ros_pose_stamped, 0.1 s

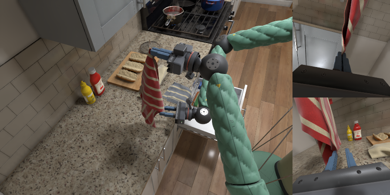R 830 -69 552, 99 -13 0, -13 -99 0, 26. L 848 -39 953, 90 -43 0, 43 90 0, 2. Base. Camera 805 517 1366, 11 -64 -76, -99 -7 -8
right_pose: {position: {x: 0.8297, y: -0.0690, z: 0.5521}, orientation: {x: 0.706, y: -0.046, z: 0.705, w: 0.046}}
right_gripper: {position: 0.0263}
left_pose: {position: {x: 0.8480, y: -0.0386, z: 0.9529}, orientation: {x: 0.154, y: 0.690, z: -0.155, w: 0.690}}
left_gripper: {position: 0.0019}
base: {forward: 0.0000, left: 0.0000, turn_left: 0.000}

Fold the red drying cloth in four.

right_pose: {position: {x: 0.8298, y: -0.0687, z: 0.5519}, orientation: {x: 0.707, y: -0.046, z: 0.705, w: 0.046}}
left_pose: {position: {x: 0.8482, y: -0.0385, z: 0.9529}, orientation: {x: 0.154, y: 0.690, z: -0.154, w: 0.690}}
left_gripper: {position: 0.0002}
